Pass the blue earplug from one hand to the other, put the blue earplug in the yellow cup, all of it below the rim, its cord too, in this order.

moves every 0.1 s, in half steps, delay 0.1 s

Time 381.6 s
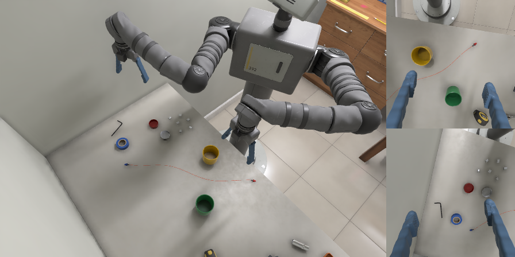C558 R433713451500600500592500460124e501670408 L544721364500600500564500423124e628657359

hold
R501500493500498500500
R503502481500494500500 L499500502
R505504457500484500500 L497500500
R506508430500474497500 L494498501500502500500
R507514404500462497500 L492498501502504501500
R508522387500454497500 L487498503
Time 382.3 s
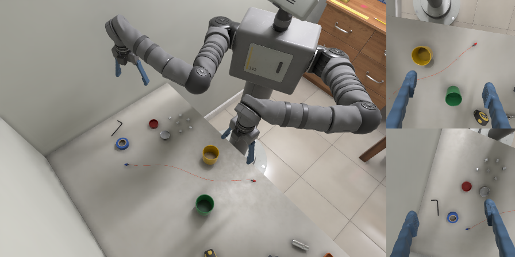C558 R434714445500600500595500467124e505671407 L544721365500600500564500423124e627657359

R507530379498450499500 L486498504502504501500
R504536376497446497460 L483496504500506503460
R500544378497444497460 L481496505502508504460
R498552381497442495460 L479494503503510505460
R494562386495440496500 L479494503503510505500
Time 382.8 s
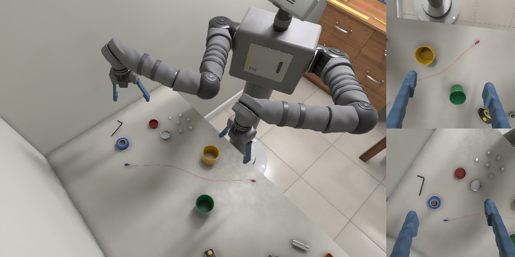C558 R435720420503600500600497504124e513675404 L541720365499600501561502420124e625658360

R491568389495438496460 L482492503503512505460
R489576395494436498460 L483492502503512505460
R487582400494434498460 L484492500502512507460
R485590409493432496460 L487492500502512507460
R482596415493430496479 L489494501503512505460
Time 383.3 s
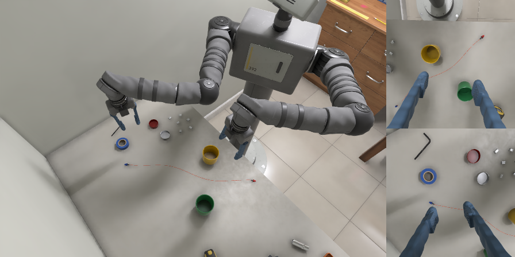C558 R433735397506600501588494548040e512683404 L537719366495600504554506416084e623660359

R483604423491426498500e465544510 L490494500503510505460
R482608431490424497500 L490494500502510504474
R483610442490422497500 L492494501502508504500
R486610452490422497500 L492496501502506504500
R490602465488428498500 L492498501500506503500
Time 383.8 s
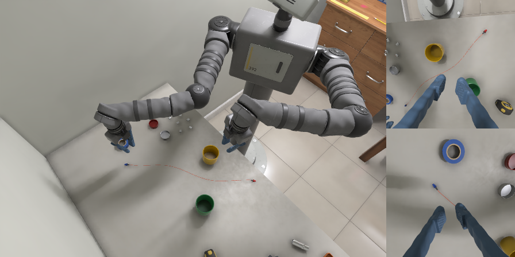C558 R430756380510600500550495586019e503692406 L535718366491599506547509412020e623661359

R494586476488438498500 L494498501500504503500
R497568487492456501500 L496498502
R498552493494474501500 L497498500502502501500
R500534497
R500518500
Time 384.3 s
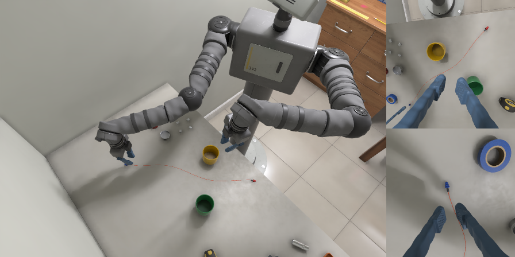C558 R429774375512599499511499599019e498700409 L533717366490599507544510411020e623662359

hold
R500502500
hold
hold
R497510500
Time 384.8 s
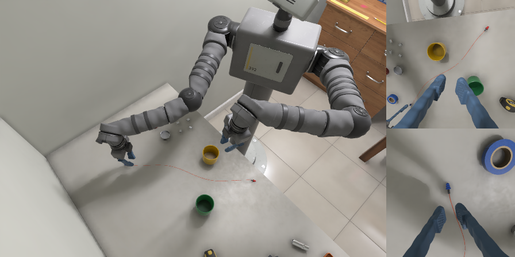C558 R429776375512599499510500600019e498701409 L533717366490599507544511411020e623662359

R492522501
R486540501500500497500
R482554503499500494500
R486556501
R492548501
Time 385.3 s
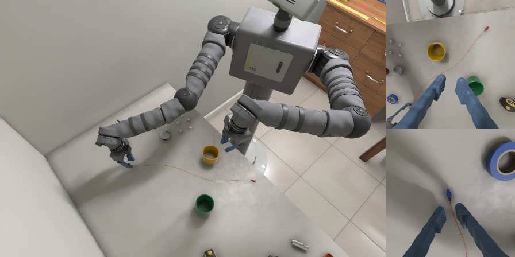C558 R427783375514599499510500600019e493704412 L533717366490599507544511411020e623662359

R498536499
R498524499
R500514500
hold
hold
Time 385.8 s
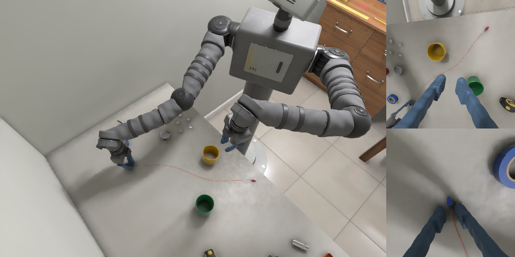C558 R427788375514599499510500600019e490708414 L534717366490599507544511411020e623662359

R499504502
R499502502500500500491
R499500502500500500491
R499500502500500500491
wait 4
R500500500500500500483
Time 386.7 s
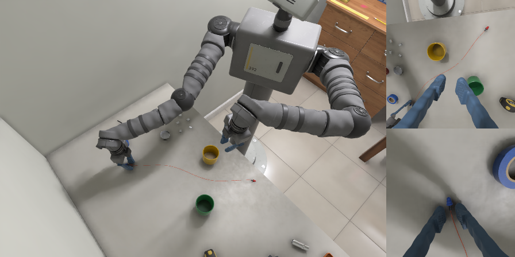C558 R427788375514599499510500600017e490708414 L533717366490599507544511411020e623662359

hold
hold
hold
hold
hold
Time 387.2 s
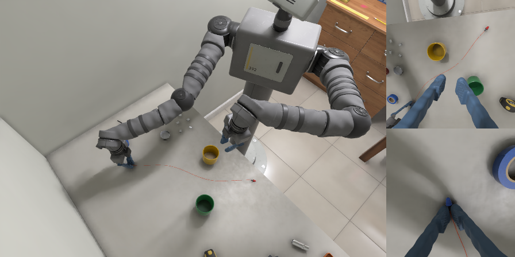C558 R427788375514599499510500600004e490708414 L533717366490599507544511411020e623662359

hold
hold
hold
R500490500 L496500499502504501500
R501476498500498500500 L494498498502508504500
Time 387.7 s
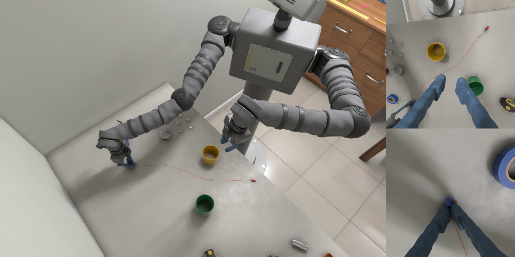C558 R427788375514599499510500600003e490708414 L533717366490599507544511411020e623662359

R503456497498490499500 L488498495504516508500
R505442497497476497500 L482494493504524514500
R511430493495460496500 L473492488505532519500
R515426492494446495500 L467490483505540525500
R520422488491438492500 L461488478505546528500
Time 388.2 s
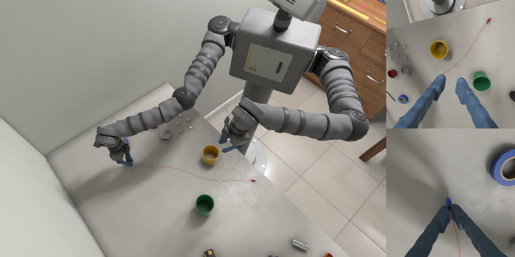C558 R427780375515599498498502600003e492703412 L531716365484598511531516406020e623667358

R524422486491436492500 L459486474504550532500
R531422484489436491500 L458486473503552534500
R534420481488434493500 L459484471501550537500
R537420481488434493500 L460484470499550538500
R538420479488434493500 L460482470498548540500
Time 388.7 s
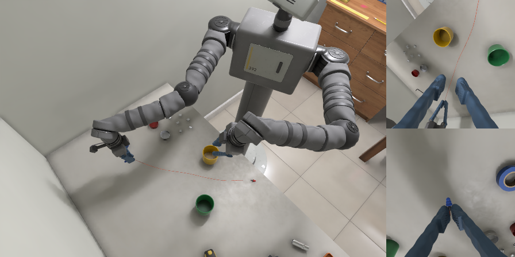C558 R433763372520598499454510588003e494692409 L522713360469592523492521403020e621678356

R544422479486436491500 L459482468497546541500
R546422476486436491500 L459482468494546542500
R549424476485436490500 L459482468493544543500
R549424476484436492500 L460482470491542545500
R552426475484436492500 L459484471490540546500
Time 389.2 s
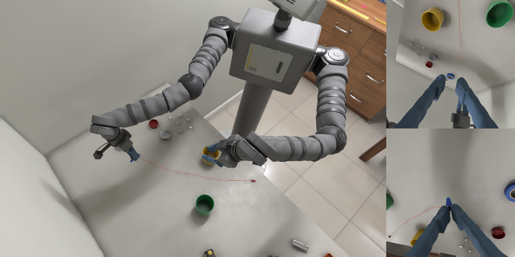C558 R442746367526597500420521556003e498679408 L514709353453581535454511412020e616688357

R555428475484436492500 L459484471487540547500
R556430474484436492500 L459484474486538548500
R556432474482436490500 L458486475485536550500
R556434474481436492500 L461486478483534551500
R557438475479438491500 L460488480481532551500
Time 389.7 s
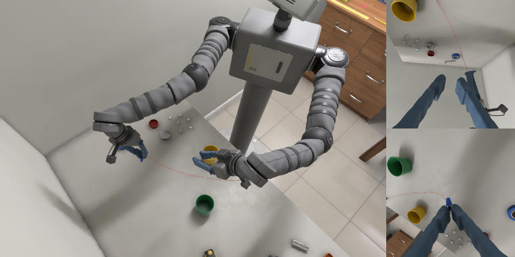C558 R453731362531595501405530510003e502668408 L505706347440566545430484430020e609695360

R556440476479438491500 L460488485481530551500
R556444476478438489500 L459492490481528551500
R555446478478438489500 L458494494479526553500
R556450479478438489500 L459494497478522555500
R555454481476438491500 L461496504479520553500
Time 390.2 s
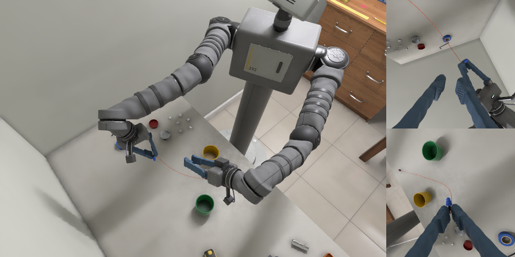C558 R465719357536593502414534462003e505658410 L497704344429548552429449451020e600698364

R554458482476440491500 L464500506479518550500
R547464484478446492500 L467502509481514544500
R539470488481454492500 L471502510483510536500
R528482492485464493500 L478504511489506522500
R519488495489476494500 L481504510494502513500
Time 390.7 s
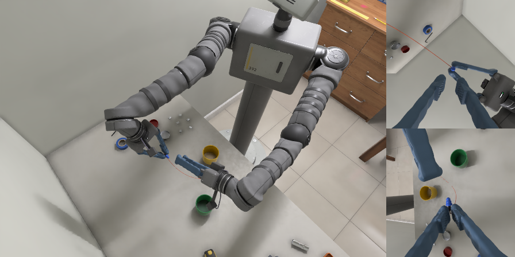C558 R476710353541591503440529426003e507652411 L489703345423529556447421469020e595702368

hold
L493502505
R500500500500498500500 L499500502500500500500
R500500500
hold
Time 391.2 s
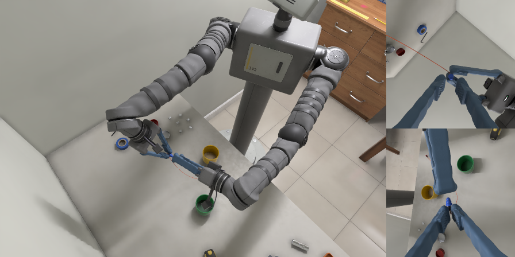C558 R478708352543590504449527418003e506651412 L487704347422526556452417472020e594704369

hold
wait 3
L495502503
L488504508
L477508515
L472508518
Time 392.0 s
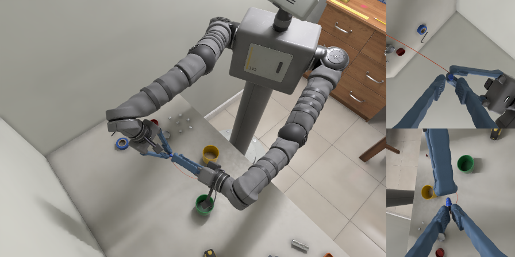C558 R478708352543590504450527418003e506651412 L486704347422527557451417472020e593703370

L472508518
L479506516
hold
hold
L497502500
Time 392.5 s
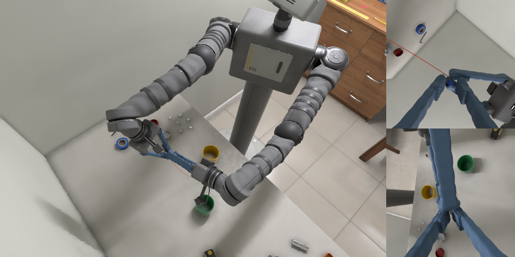C558 R478708352543590504450527418003e506651412 L481706350422527557451417472020e590703372

L497500500500500500480
L500500500
L500500500
hold
hold
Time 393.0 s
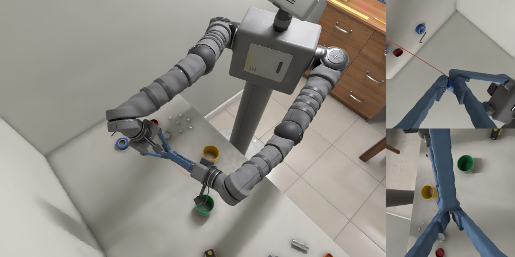C558 R478708352543590504450527418004e506651412 L481706350422527557451417472009e590703372

hold
hold
hold
hold
R500500500499500502518
hold
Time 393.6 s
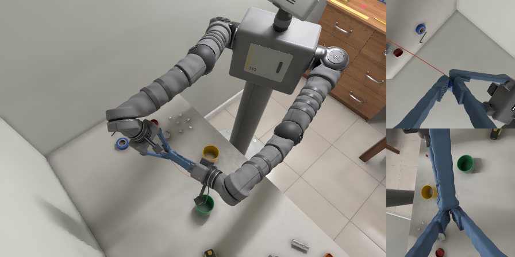C558 R478708352543590504449527418003e506651412 L481706350422527557451417472008e590703372

hold
hold
hold
hold
R495498503 L503496500
R485496508 L507492501
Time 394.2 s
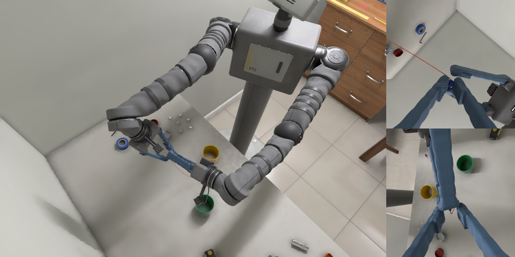C558 R478708352542591503449526418024e507650412 L481706350422527557451417472008e590703372

R466488519498502499500 L518480500495500503500
R444476529500506497500 L532468503488498508500
R443456531498514496500 L550452502480496515500
R461434519498522496500 L569440505473494519500
R488432505497526497500 L586430506468494523500
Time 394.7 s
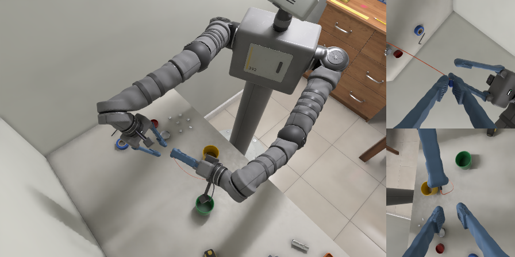C558 R470705356543590502447527420024e501649414 L485701351420527554455414476008e596709370

R504450495497524497500 L597424508465494523500
R511472493497516497500 L604422509465496520500
L607422509466496519500
L610424508468496517500
L610422508468496517500
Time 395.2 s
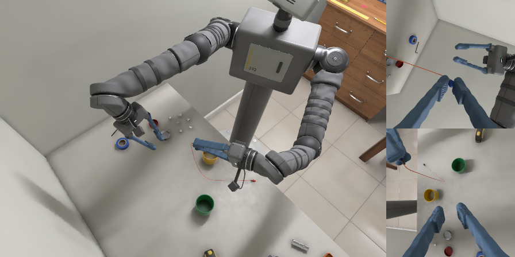C558 R470695356545589493437526427024e502643417 L505686352413527542469405497008e614719365

L610424508468496517500
L611424507467498514500
L611426507469496513500
L611426507469496513500
L611426507467496512500
